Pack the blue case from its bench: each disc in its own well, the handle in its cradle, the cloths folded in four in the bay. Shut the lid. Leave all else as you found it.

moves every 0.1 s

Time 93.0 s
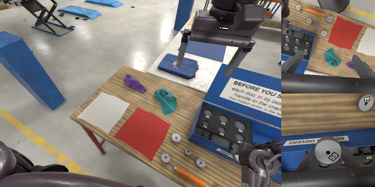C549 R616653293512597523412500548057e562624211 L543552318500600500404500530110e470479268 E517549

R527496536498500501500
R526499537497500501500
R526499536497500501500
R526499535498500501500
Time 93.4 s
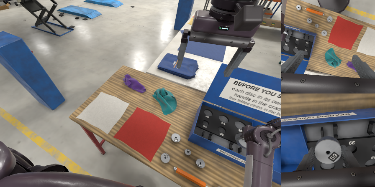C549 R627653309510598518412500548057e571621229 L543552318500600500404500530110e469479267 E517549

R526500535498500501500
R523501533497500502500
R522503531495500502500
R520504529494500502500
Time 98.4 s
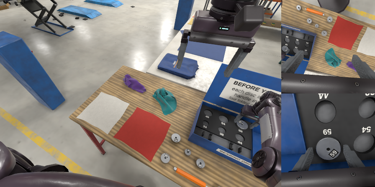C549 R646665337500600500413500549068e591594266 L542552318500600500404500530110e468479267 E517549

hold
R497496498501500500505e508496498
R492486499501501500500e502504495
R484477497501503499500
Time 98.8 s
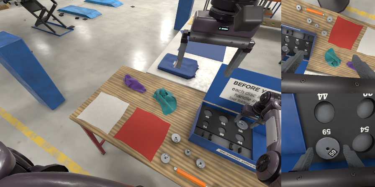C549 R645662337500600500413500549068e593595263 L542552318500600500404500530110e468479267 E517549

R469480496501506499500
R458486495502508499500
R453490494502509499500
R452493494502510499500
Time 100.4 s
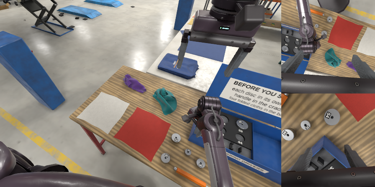C549 R568656325501600501466500594073e561621236 L543552318500600500404500530110e469479267 E517549

R466513495500507501500
R474518496500503501500
R480523498
R485526499
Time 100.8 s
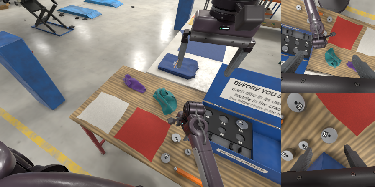C549 R555664324500600500472500596073e558622234 L543552318500600500404500530110e470479267 E517549

R492527499
R496525499
R498521499
R499515499
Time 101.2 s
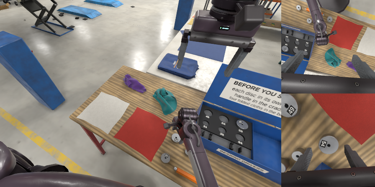C549 R553675323500600500472500596073e557622233 L543552318500600500404500530110e469479267 E517549

R499507499
R499502499
hold
hold
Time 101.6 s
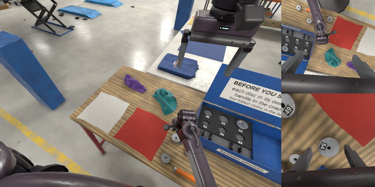C549 R553678323500600500472500596073e556622233 L543552318500600500404500530110e469479267 E517549

hold
hold
R501499500
R502500501
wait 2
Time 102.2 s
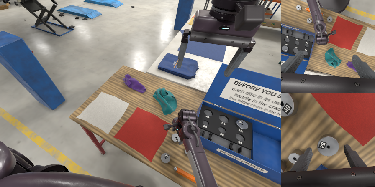C549 R554678324500600500472500596073e556622233 L543552318500600500404500530110e469479267 E517549

R499500499
R499505499
R499511499
R499514499
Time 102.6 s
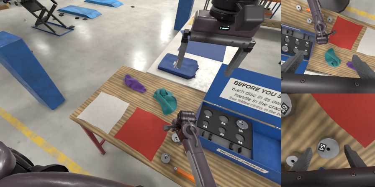C549 R553681324500600500472500596073e556622233 L543552318500600500404500530110e469479267 E517549

R499512500
R500507500
hold
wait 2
R499499499500500500472
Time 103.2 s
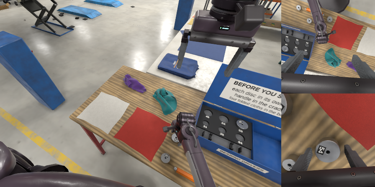C549 R554684324500600500472500596073e555622234 L543552318500600500404500530110e469479267 E517549

hold
hold
hold
hold
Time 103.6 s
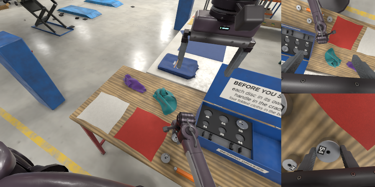C549 R553684324500600500472500596053e555622234 L543552318500600500404500530110e469479267 E517549

hold
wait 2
R499491499
R499482499
R499472499
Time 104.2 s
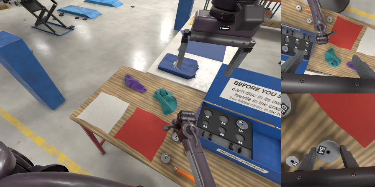C549 R553679324500600500472500596053e556622233 L543552318500600500404500530110e469479267 E517549

R500465499
R503461500500499499500
R507460501500498498500
R515462503501495497500
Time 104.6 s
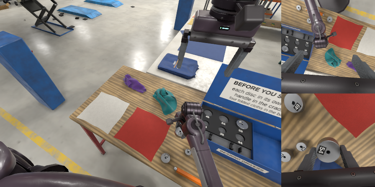C549 R556662325502600501470500595053e559622235 L543552318500600500404500530110e469479267 E517549

R524466506501493497500
R533476509501490498500
R540486512501486498500
R544494513500485499500
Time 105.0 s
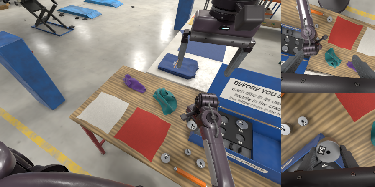C549 R572653329505600503453500588053e563621239 L543552318500600500404500530110e469479267 E517549

R546497514500486499500
R546499514501486499500
R547500514501485499500
R547500514501485499500
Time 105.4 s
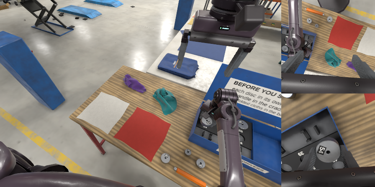C549 R593654336504600504434500576053e566617246 L543552318500600500404500530110e469479267 E517549

R546499514501485499500
R544499514501486499500
R541501513500487499500
R536502512499489500500
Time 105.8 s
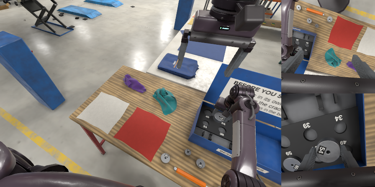C549 R612655342504600505420500560053e573611255 L543552318500600500404500530110e469479267 E517549

R531503511498491501500
R527505510497492501500
R525507509497493501500
R519508506498495501500
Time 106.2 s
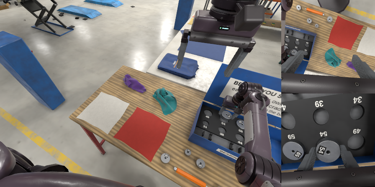C549 R624658347501600500413500550053e582600265 L543552318500600500404500530110e469479267 E517549

R511510503499497501500
R505512500
R501510499
R499505498
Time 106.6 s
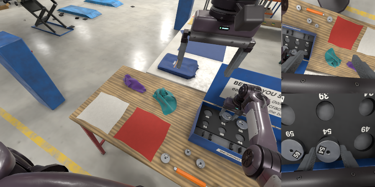C549 R627664348500600500413500549053e586595268 L542552317500600500404500530110e468479267 E517549

R499500499
hold
hold
hold
hold
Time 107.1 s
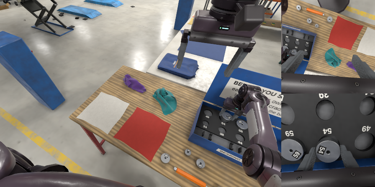C549 R627664348500600500413500549053e586594268 L542552318500600500404500530110e469479267 E517549

R497497497
R496497497
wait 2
R498498498
hold
